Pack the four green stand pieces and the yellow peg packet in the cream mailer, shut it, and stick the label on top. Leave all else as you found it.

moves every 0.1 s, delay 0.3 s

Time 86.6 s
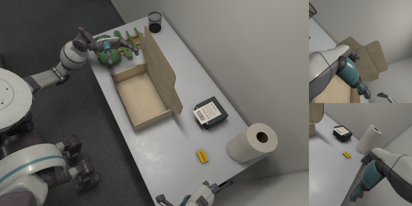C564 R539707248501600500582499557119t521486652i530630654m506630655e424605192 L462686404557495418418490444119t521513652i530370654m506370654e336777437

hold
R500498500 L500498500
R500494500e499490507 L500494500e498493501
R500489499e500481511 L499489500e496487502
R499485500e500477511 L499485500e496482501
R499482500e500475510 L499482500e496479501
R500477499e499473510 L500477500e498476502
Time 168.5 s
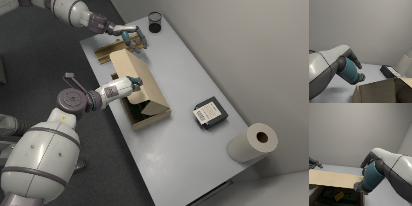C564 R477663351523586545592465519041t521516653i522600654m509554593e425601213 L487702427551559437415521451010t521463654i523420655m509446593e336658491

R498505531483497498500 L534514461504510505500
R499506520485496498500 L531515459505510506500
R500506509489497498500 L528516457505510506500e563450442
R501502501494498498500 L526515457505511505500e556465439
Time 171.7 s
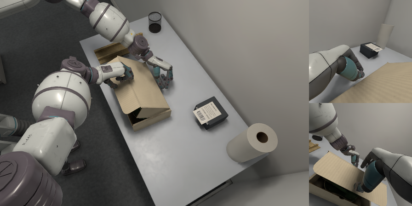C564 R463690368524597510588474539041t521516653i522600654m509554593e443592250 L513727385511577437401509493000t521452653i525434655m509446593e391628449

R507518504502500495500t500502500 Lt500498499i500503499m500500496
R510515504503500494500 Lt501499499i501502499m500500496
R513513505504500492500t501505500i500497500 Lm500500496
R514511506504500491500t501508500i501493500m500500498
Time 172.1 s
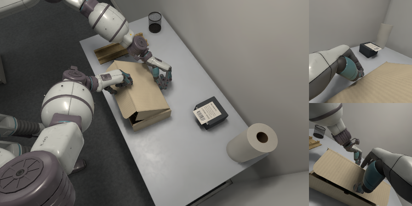C564 R464699368529595513587468538045t521512653i521601654m509554593e446599252 L512727385511577437401509493000t521451653i525435655m509446589e391628449

R514508506504500491500m500500496 Lt500499500
R514506505503500492500t500509500i500497500m500500497
R512505504502500495500t500508500m500501498 Lt500501500
Ri500499500m500501499
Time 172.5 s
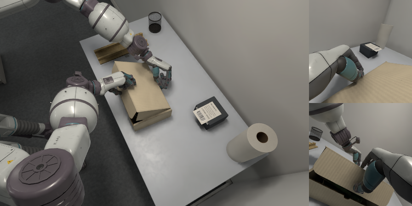C564 R469703370540590518582456536042t521512653i522596654m509554588e448606255 L513726385511577437401509493000t521449652i525434655m509446585e391627449

R507503502501500499500t500504500i500505500m499500506 Li500504499
R506502502m499500508
Rt499505500m499500510
Rt499507499m500501510 Li501503499
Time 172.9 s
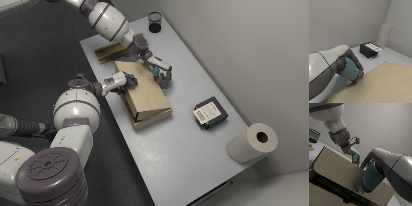C564 R471703371545587520580451535042t522512653i522595654m509554582e449608256 L513726385511576436401508493000t521449652i525433655m509446585e391627449

Rt500508499m500501510 Lt501502500
Rt500509499m500502511
R505506501t500509500m499502512
R505510501t500510500m499503512 Lt500503500
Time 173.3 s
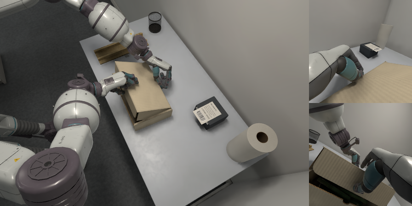C564 R470703371545587520580451535044t521511653i522600654m509553587e449608256 L513726385511577437401508493000t521449651i525433655m509446585e391627449

R502513500501500499500t500510500m500503507
R500515499t500509500m500502506
R499517499m500502504
R499517499m500501501
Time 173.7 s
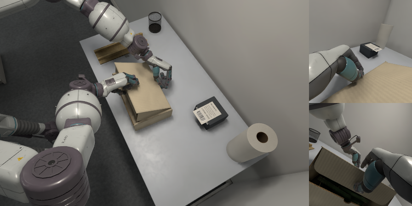C564 R471706371545587520580451535042t521515653i522600654m508555600e449610256 L513726385511576436401508493000t521449651i526433655m509446585e391627449

R501513500t500504500m500500498
R502510500m500499497
Rt500503500m500498496
Rt500503500m500498496
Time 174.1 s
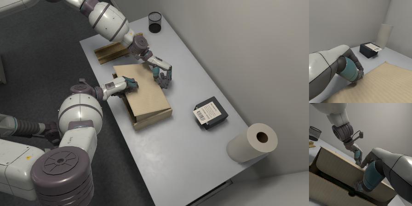C564 R470712370545587520580451535040t521519653i522600654m508558603e450615258 L513726385511577437401508493000t521449651i526433655m509446585e391627449

Rt500502500m500499495
Rm500499495
Rt500502500m500499495
Rm500498496
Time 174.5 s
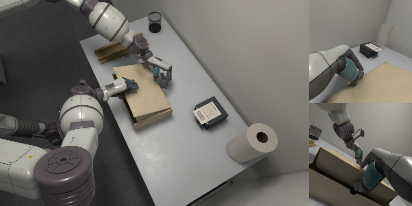C564 R470714370545587520579451535040t521517653i522600654m508556598e451616258 L513726385511577437401508493000t521449651i526433655m509446585e391627449

Rt500501500i499501500m500498496
R501501500499500501500t500496500i499505500m500498497
R499501499498500504500t500492500i500508500
R498501499497500507500t500488499i500510500
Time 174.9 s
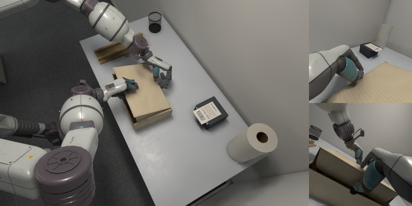C564 R470714370545587520579451535040t521517653i522600654m508555592e451616258 L513726385511577437401508493000t521449651i526433655m509446585e391627449

R497501498496500509500t500490499m500500501
R497501498496500511500t500493499m500501502
R496501499496500510500t500498500 Lt500498499i501505498m500500501
R496503498496500508500t500502501m500500502 Lt500502501i501502500m500499499
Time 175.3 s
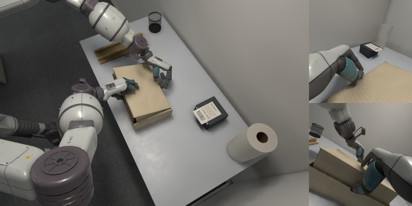C564 R468715370536592517584460537057t521505653i521610654m508554591e450613257 L513726385511576436401508493000t521450651i526434655m509446585e391627449

R496506498497500506500 Li500501500
R496509498i500496501 Lm500500499
R496513498500500500500i500495501 Lt499501500m500500501
R496515498501500499500i501493501 Lt500493497i502510496
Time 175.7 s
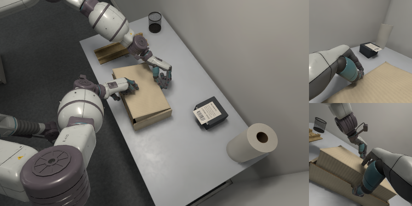C564 R466716369525596512588472539060t521504653i521615654m508554593e449609257 L513726385511576436401508493000t522451651i526434655m509445584e391627449

R497516499501500498500i501492501 Lt501485494i503518493m500500499
R497516499501500497500i501491501 Lt500491497i502511496m500500496
R498514499 Lt499499499i499503499
R499511499501500499500i501492501 Lt499503500i498499500m500500496
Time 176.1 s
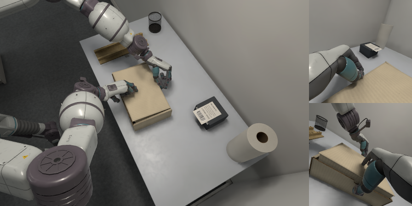C564 R464722368527595513587470538059t521505653i521614654m508554593e450614258 L513726385510577437401508493000t522450651i528436655m509445585e391627449

R499508499 Li499499500m500500499
R499507499500500500500 Lm500500502
Lt499503501m500500504
Ri500492501
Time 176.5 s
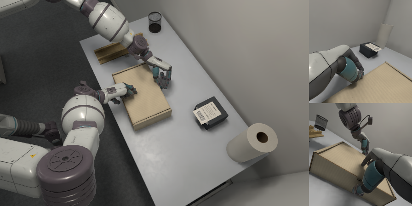C564 R464725368530594515586466538058t521505653i521612655m508554593e451618259 L513726385511577437401508493000t521450650i527434655m509445580e391627449

Ri501491501 Lm500500502
Rt500501500i500495500
R501503499t500505500i500494500 L501498500t499506501i499497500m500500503
R501501499t500508500i500491500 L501492502t499513502i498489501m500500506
R501497499t500511500i500487500 L495482505501501501500t500516502i497484501m500500507
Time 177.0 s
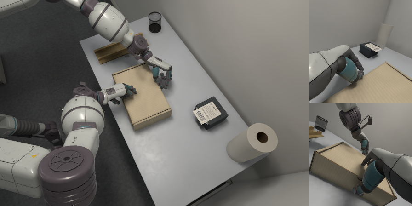C564 R464725368531594515586465538058t521505653i521613655m508554593e451619259 L513726385511577436401508493000t521450651i527433655m509445584e391627449

R501493499499500502500t500511500i500486501 L485475509502502503500i498487500m500500506
R503486497498500504500t500510500i501487500 L471476512502503504500
R506479494498500505500t500497500i501489500 L459483516502503505500t500502500i499498499
R515473487i501490500e489474477 L453489519502503505500
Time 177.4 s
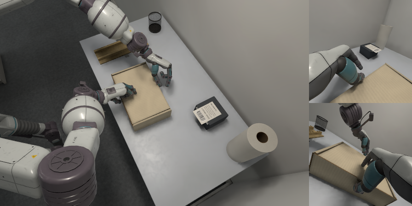C564 R464724368530594514586467538043t521515653i521603654m508554593e451617258 L510720387508578437400507495012t521465653i524419656m509445592e390618450

R524472479500499500500i501489501 L453492519502503504500t500499500
R531476473502499497500i501489500 L458496516502503504500
R536480469503499494500t500504500i500498500 L465497513502503504500
R540487470504499492500t500511500i500496499m500500498 L477499508501503504500t500499500
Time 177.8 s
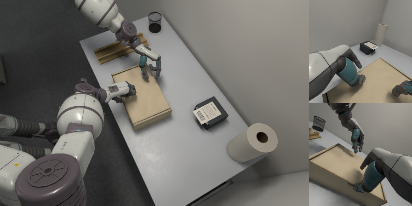C564 R468715364526596513587471539039t522513653i522592655m508554593e448609252 L493714394502580439400502498015t521467653i523418655m509445593e382606457

R543493475504499491500t500504500i500496500m500501500 L488500504
R546502480504499491500t500504500 L496501502
R548507484505499491500t500504500m500500501e496512489
R549511487505499490500t500508500i500499500e502509501
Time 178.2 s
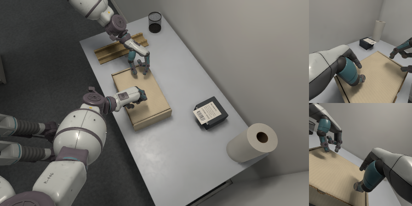C564 R485707351535592518583461539030t521518653i523585655m508554592e440607234 L480712398497581441400498502014t521466653i523418655m509445593e374597463

R548513490504500490500t500510500e507508510
R548517490504500491500t500511500e509509513
R549516491504499491500t500502499i500498499e511507519
R548517490504499492500t500504499i501494499m500500498e511513519
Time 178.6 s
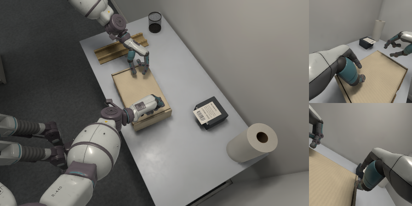C564 R509710344548584524576446537022t521526654i523581655m508554593e439613230 L479712399496581441400497502014t521465653i523418655m509445593e374596463

R548518491504500492500t500502500i500501500m501500500e511517519
R547519490504500491500t500501500i500501500m501500500e512519522 L500501500
R546518491505500491500t500504499i500498499m500500499e511524521
R541518493505500491500t500501500i500501500m499500500e510528521
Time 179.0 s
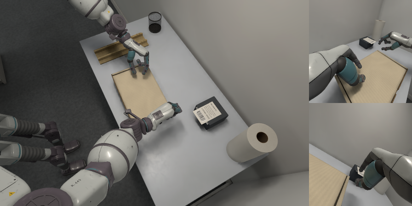C564 R528716340556577529569437535015t522531653i524578654m508554592e442616235 L479712399496581441400497502014t521465653i523418655m509445593e374596463

R534516495505500490500e512520531
R522512499504500492500t500503500i500499500m500500499e513508536
R512508502503500495500t501507499i501494499m500500496e510502531
R505504502501501497500t501508498i501492498e505501518
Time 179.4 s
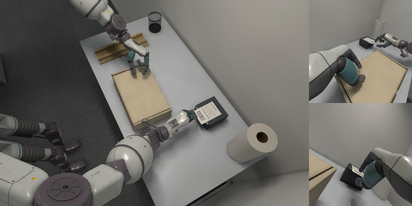C564 R549724336567566535559425530013t522533653i523580654m508554592e448627248 L479712399496581441400497502014t521465653i523418655m509445593e374596463

Rt499499501i499504501m500500502
Rm500500503
R499501500500500500500
Rm500500502
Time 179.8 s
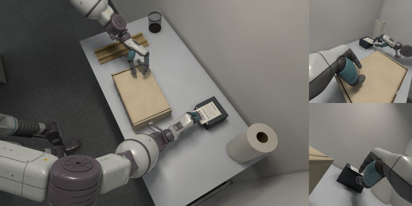C564 R553725337570562536555421528004t522539652i524574653m508554589e451628256 L479712399496581441400497502014t521465653i523418655m509445593e374596463

Rm500500501
R500500501t500504500i500498500
R503499502t500507500i500495500
R506498503
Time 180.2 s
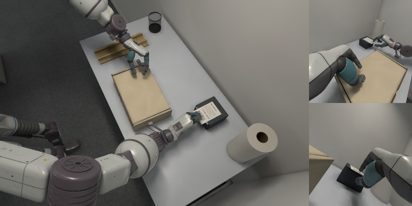C564 R553726337570562536555421528012t521535654i523581655m508554593e451628256 L479712399496581441400497502014t521465653i523418655m509445593e374596463

R509498505t500506500i501495500e503499511
R512499506t500505500i501495500e504498515
R510499505t500505500i501495500e504499514
R506500503t500505500i500495500
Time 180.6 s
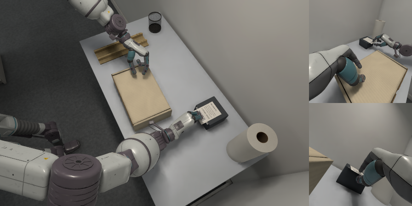C564 R555725338570562537555421528003t521542654i524576655m508554593e452628258 L479712399496581441400497502014t521465653i523418655m509445593e374596463

Rt500505500i500495500
Ri500499500
Rt500503498i500497498m500500499
Rt500506497i501492497m500500496
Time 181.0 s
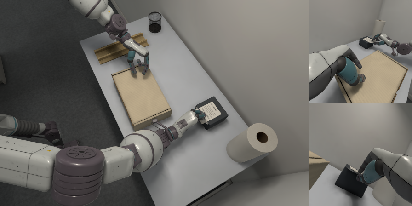C564 R558724340570561536555421528000t521548654i524571655m508554593e453627262 L479712399496581441400497502014t521465653i523418655m509445593e374596463

R500501500t501507497i502489496
Rm500500496
Rm500500496
R498498499m500500496
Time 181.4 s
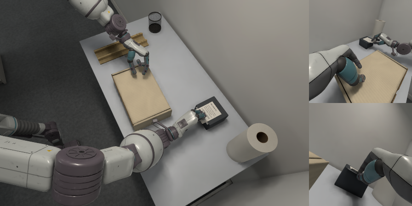C564 R558724340570561536554421528000t522551652i524570655m508554590e453627262 L479712399496581441400497502014t521465653i523418655m509445593e374596463

R497494499m500500496e498498490
R494487497m500500496e495495479
R489479496i501492498m500500496e494488477 L499499500501500500500
R482471499m500500496e493479480
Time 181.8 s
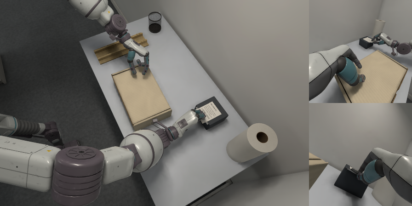C564 R558723340570561536555421528000t522551652i525569654m509554585e452627261 L480713399496581441400497502014t521465653i523418655m509445593e374597463

R474470505501501499500i501494498
R465477513t500506498i501493497m500501498
R457486521500501500500
R454488525500501500500e499487501 L501500500
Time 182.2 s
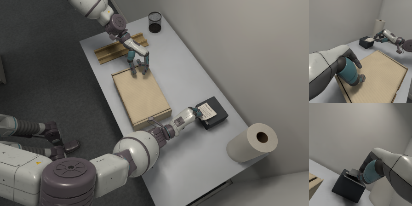C564 R550712339571561536554420527000t522551652i525567654m509554580e449619251 L479712399496581442400497502014t521465653i523418655m509445593e374596462

R453490526500501500500e500488505
R452491526500501499500e501492507
R452490525e502493509
R452490525500501500500e503494512
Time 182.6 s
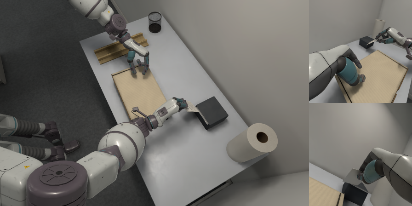C564 R531707349572561535555420526000t521551652i525567654m509555579e448613250 L479713399496581442400497502014t521465653i523418655m509445593e374596462

R453489527500501500500e503496513
R453488527e503497516
R453492525501501499500e505499521
R454500518e506506521
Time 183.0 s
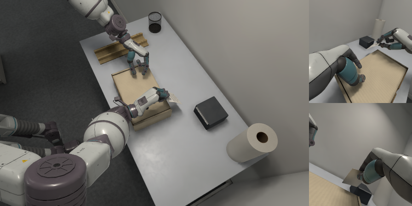C564 R510702360573560533554420525000t521551652i525567654m509555579e449611254 L479712399496581442400497502014t521465653i523418655m509445593e374596462

R458506510500502499500e506512518
R466515501501501498500e506519514
R474521494502500497500e505523511
R480524492501500497500
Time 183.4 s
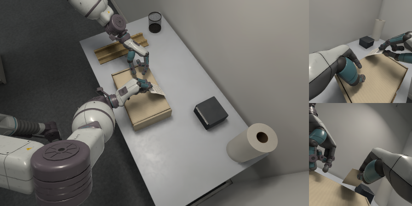C564 R490701368574559532554419523000t521551652i525567654m509555579e451613263 L479713399496581441400497502014t521465653i523418655m509445593e374596462

R484521493501500497500
R486520493501500498500e501525500
R487517494501500498500e502518504
R491512495t502506498i501493498m500500499e502507512
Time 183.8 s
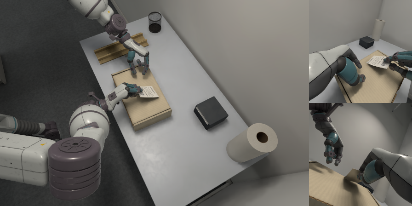C564 R480710365577555533551416522000t521551652i525567654m509555579e453622266 L479712399496581442400497502014t521465653i523418655m509445593e374596462

R494508498500500499500e502501513
Re501500508
R499502499
hold
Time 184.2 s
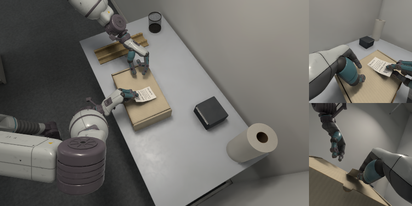C564 R476715363578553534549415521000t522551652i525567654m509555579e454627270 L479712399496581442400497502014t521465653i523418655m509445593e374596462

hold
hold
hold
R500500501t501505499i501495499 L502500494
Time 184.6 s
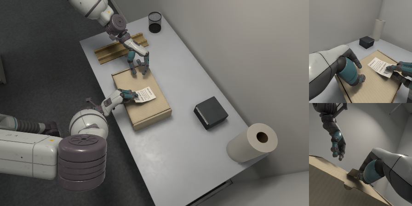C564 R476715363578553534549415521000t522551652i525567654m509555578e454627270 L479712399496581442400497502014t521465653i523418655m509445593e374596462

Rt500502500i500498500 L504500485
R500499500t500499500i500501500 L507501474
R500498499 L510502466500499501500
R501498499t500499499i500501499 L511504464500497502500
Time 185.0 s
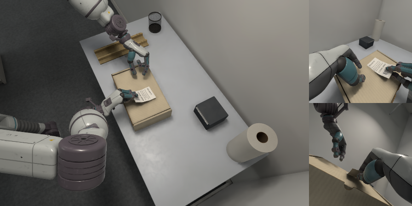C564 R475716363578553534549415521000t522551653i525567655m509555578e454627270 L480712396496581441400497502014t521465653i523418655m509445593e375596461

R501498500t500499500i500501500 L510505465500495502500
R500499500t500496500i499504500 L508508469500494502500
Rt500492500i499506500m500499503 L507509474500494503500
Rt500490501m500499505 L505510482500495502500
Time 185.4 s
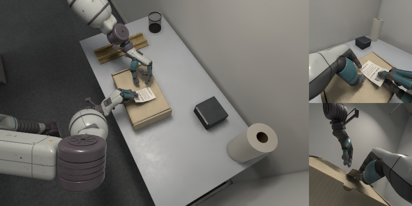C564 R476715363578553534549415521000t521549652i525569654m509555578e454626270 L485714381496581441400494498014t521465653i523418655m509445593e383597452

Rt500491501i499504501m500497507 L503511489500497501500
Rt500493501m500500508 L501512496
L501510500
Rm500500504 L500506501500500499500
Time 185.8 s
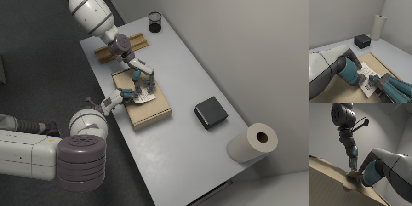C564 R475715363578553534549415521004t521540653i524575654m509554583e454626270 L487719372497581441401490491014t521465653i523418655m509445593e388599446

Rm500500503 L499505500500500498500t500496499i500504499m500500499
Rt501502500m500500503 L498505499500500495500t501490498i501510498m500500496
Rt501503500 L498504500501500493500t501484496i502516495
Rt501505500m500501502 L498503501501500493500t501485496i502514496m500500496
